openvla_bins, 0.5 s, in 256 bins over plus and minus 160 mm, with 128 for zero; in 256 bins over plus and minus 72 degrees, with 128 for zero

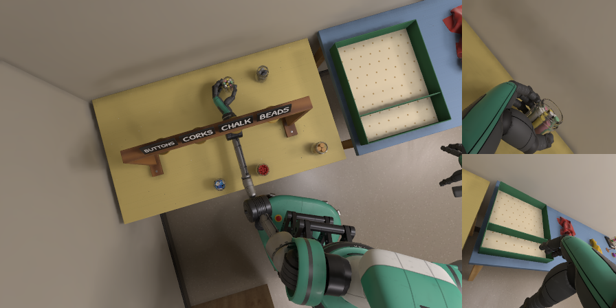R 700 39 889, 1 7 100, 14 -99 7, 96, tips 15 -12 123, 21 106 124, 4 106 125, -13 107 122, -28 104 102. L -14 -305 1196, 36 -90 23, 93 37 -3, 49, tips 16 -15 124, 21 -78 125, 4 -79 126, -13 -78 122, -28 -75 109. Base. Camera 1247, -1 -7 -100

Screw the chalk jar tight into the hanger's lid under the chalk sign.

128 128 128 128 128 128 255 128 128 128 128 128 128 128 128 128 128 128 128 128 128 128 132 194 69 129 129 139 90 128 128 127 128 128 128 128 128 128 128 128 128 128 128 128 128 128 128
